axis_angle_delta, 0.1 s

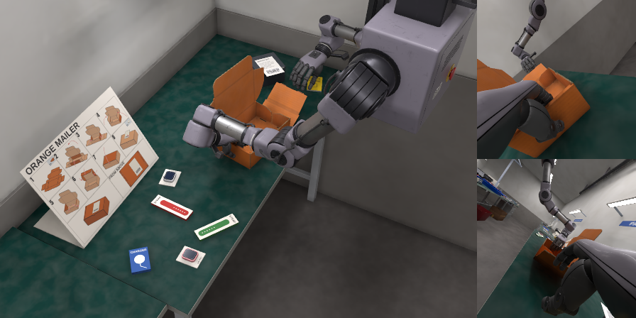R 441 -342 855, 4 51 -86, 7 86 51, 61, tips 15 10 124, 24 87 125, 5 87 125, -14 86 122, -36 86 109. L 480 74 815, -4 -21 -98, 21 96 -21, 4, tips 16 -40 123, 22 -60 125, 5 -58 124, -12 -56 122, -30 -56 109. Base. Camera -282 1145 2112, 40 -58 -71, -82 -57 0

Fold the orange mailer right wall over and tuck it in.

right position: -0.1 0.5 -0.8; rotation: 0.34 0.94 0.08 0.2; gripper: 6.2; thumb: 0.0 -0.2 0.0; index: 0.0 -0.2 0.0; middle: 0.0 -0.1 0.0; ring: 0.0 -0.1 0.0; little: 0.0 0.0 0.0
left position: -0.3 0.0 -0.6; rotation: 0.35 0.81 0.47 0.3; gripper: 0.0; thumb: 0.2 -2.2 -1.0; index: -0.1 1.6 -0.7; middle: 0.0 0.9 -0.4; ring: 0.0 0.3 -0.1; little: 0.1 0.2 0.0
base: 0.0 0.0 0.0
